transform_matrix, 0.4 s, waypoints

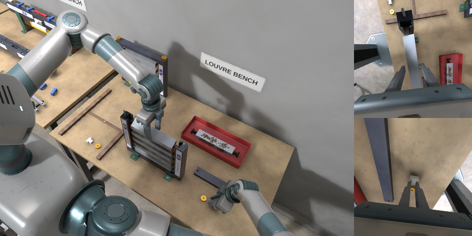R 454 -376 793, 0 37 -93, -100 0 0, 15. L 488 -47 1016, 0 -1 -100, 100 0 0, 54. Base. Camera 0 -437 1902, 54 31 -79, 53 -84 3
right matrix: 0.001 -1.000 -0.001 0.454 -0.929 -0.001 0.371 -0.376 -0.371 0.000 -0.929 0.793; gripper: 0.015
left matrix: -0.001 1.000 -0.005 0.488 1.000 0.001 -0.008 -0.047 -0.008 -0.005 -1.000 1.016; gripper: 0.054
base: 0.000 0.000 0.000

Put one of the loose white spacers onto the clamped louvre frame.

right matrix: 0.001 -1.000 -0.001 0.457 -0.929 -0.001 0.371 -0.364 -0.371 0.000 -0.929 0.875; gripper: 0.000
left matrix: -0.002 1.000 -0.007 0.485 0.999 0.002 -0.035 -0.012 -0.035 -0.007 -0.999 1.092
